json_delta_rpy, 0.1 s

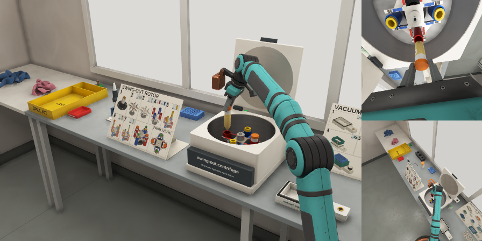R 457 765 1087, -10 35 -93, -96 -26 1, 33. Base. Camera -731 -217 1773, 61 66 -44, 73 -69 -3

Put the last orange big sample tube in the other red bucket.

{"arm": {"position": {"x": 0.2, "y": 0.1, "z": -3.0}, "grip": 0.26}}
